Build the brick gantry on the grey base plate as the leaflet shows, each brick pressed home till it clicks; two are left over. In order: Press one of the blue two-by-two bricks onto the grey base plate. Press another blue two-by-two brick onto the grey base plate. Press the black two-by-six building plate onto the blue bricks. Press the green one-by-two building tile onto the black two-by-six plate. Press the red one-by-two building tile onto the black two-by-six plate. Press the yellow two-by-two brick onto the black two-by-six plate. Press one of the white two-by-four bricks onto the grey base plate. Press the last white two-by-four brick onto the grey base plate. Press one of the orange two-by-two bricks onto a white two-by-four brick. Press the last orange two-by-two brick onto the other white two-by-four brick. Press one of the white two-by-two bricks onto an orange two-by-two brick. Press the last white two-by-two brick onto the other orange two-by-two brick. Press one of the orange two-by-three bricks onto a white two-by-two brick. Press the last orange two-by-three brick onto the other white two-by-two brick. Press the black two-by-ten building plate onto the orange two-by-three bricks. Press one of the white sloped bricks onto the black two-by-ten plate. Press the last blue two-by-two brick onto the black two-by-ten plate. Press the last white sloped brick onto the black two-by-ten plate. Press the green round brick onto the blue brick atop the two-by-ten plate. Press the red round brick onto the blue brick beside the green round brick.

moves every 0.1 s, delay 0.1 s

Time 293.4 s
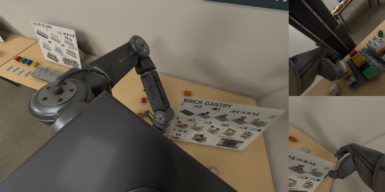C562 R630574277500600500546500589044t513511604i520567605m506567605r492534555l482533550e616543182 L506641257498600497541503591026t513481604i520442605m506441605r492465548l482466543e488566338

hold
Lt503479494r500499499l500499499
hold
L498500500
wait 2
L500503500501500499500
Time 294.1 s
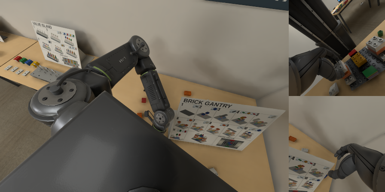C562 R630574277500600500546500589044t513511604i520567605m506567605r492534555l482533550e616543182 L506641257498600497541503591026t514481604i520442605m506441605r492464547l482465542e488566338

L502505499502500499500
L502506499
L501505498
L500504500
